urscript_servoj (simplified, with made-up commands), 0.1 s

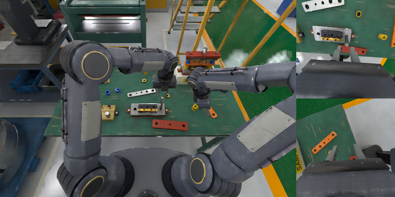R joints 10 23 18 118 -57 74 -32, 361 -310 203, -13 -49 -86, -97 26 0, 52. L joints -34 49 6 82 -23 64 51, 451 -80 209, 1 0 -100, 0 -100 0, 29. Torso joints 584. Base. Head 0 56. Camera 44 -1 765, 56 0 -83, 0 -100 0
right: servoj([0.1674, 0.4020, 0.3102, 2.0512, -0.9990, 1.2952, -0.5524])
right: rq_move(135)
left: servoj([-0.5967, 0.8629, 0.1082, 1.4268, -0.3991, 1.1083, 0.8983])
left: rq_move(189)
set_torso([0.584])
set_base([0.000, 0.000, 0.0000])
set_head([0.0000, 0.9789])

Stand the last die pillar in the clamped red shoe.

left: servoj([-0.6062, 0.7988, 0.1190, 1.3796, -0.3768, 1.2203, 0.8723])
set_base([0.000, 0.000, -0.0002])
